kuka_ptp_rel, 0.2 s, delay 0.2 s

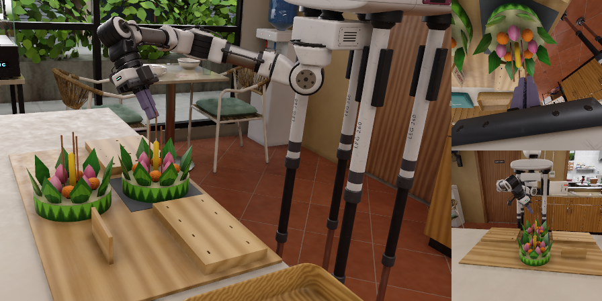R joints 44 101 -85 75 -47 95 96, 780 45 204, -27 47 -84, -87 -49 1, 3. Torso joints 629. Base. Camera 1206 1078 517, -50 -79 -34, -86 51 6

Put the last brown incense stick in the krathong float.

PTP_REL {A1 -0.01, A2 -0.33, A3 -0.25, A4 0.31, A5 -0.25, A6 -0.43, A7 0.01}
GRIP(0.0)
